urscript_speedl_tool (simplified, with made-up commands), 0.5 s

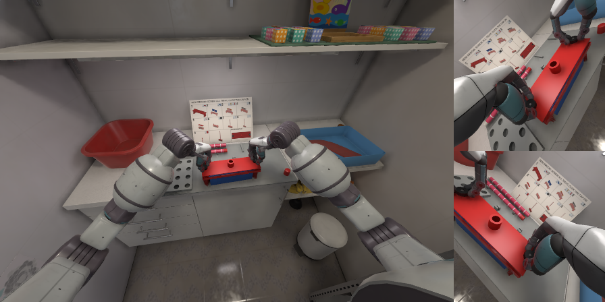R 149 557 553, 0 100 -1, -43 1 90, 20, tips 21 37 153, 30 78 154, 5 77 155. L -112 555 508, -2 100 -1, -34 -1 -94, 19, tips 22 -35 153, 30 -78 155, 6 -70 155. Base. Head -8 42. Camera 1551, 0 67 74, 100 0 0

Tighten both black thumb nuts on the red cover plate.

right: speedl(in_tool([0.001, 0.005, -0.001, 0.01, 0.01, 1.46]), a=5)
right: rq_move(245)
right: set_thumb([0.000, 0.000, 0.000])
right: set_index([0.000, 0.000, 0.000])
right: set_middle([0.000, 0.000, 0.000])
left: speedl(in_tool([-0.002, 0.000, -0.001, 0.01, -0.01, 1.71]), a=5)
left: rq_move(246)
left: set_thumb([0.000, 0.000, 0.000])
left: set_index([0.000, 0.000, 0.000])
left: set_middle([0.000, 0.000, 0.000])
set_base([0.000, 0.000, 0.000])
set_head([0.00, 0.00])
